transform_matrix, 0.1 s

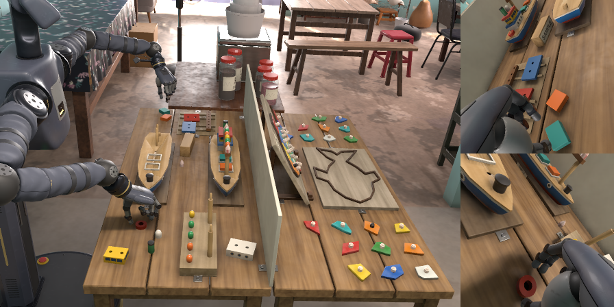R 380 -279 34, 0 0 -100, 90 43 0, 47, tips 15 16 124, 23 78 125, 6 78 125, -10 40 66, -22 39 59. L 446 569 73, 0 0 -100, -56 83 0, 18, tips 15 -24 124, 15 -71 125, 6 -43 74, -10 -40 66, -21 -39 59. Camera 467 -1463 914, 13 87 -48, 99 -11 6
right matrix: -0.431 0.902 0.000 0.380 0.902 0.431 -0.002 -0.279 -0.002 -0.001 -1.000 0.034; gripper: 0.047; thumb: 0.015 0.016 0.124; index: 0.023 0.078 0.125; middle: 0.006 0.078 0.125; ring: -0.010 0.040 0.066; little: -0.022 0.039 0.059
left matrix: -0.831 -0.557 0.004 0.446 -0.557 0.831 -0.001 0.569 -0.003 -0.003 -1.000 0.073; gripper: 0.018; thumb: 0.015 -0.024 0.124; index: 0.015 -0.071 0.125; middle: 0.006 -0.043 0.074; ring: -0.010 -0.040 0.066; little: -0.021 -0.039 0.059

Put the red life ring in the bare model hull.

right matrix: -0.430 0.903 0.000 0.380 0.903 0.430 -0.001 -0.279 -0.001 -0.001 -1.000 0.021; gripper: 0.038; thumb: 0.015 0.020 0.124; index: 0.023 0.073 0.125; middle: 0.006 0.074 0.125; ring: -0.010 0.040 0.067; little: -0.021 0.039 0.059
left matrix: -0.831 -0.557 0.004 0.446 -0.557 0.831 -0.001 0.568 -0.003 -0.003 -1.000 0.073
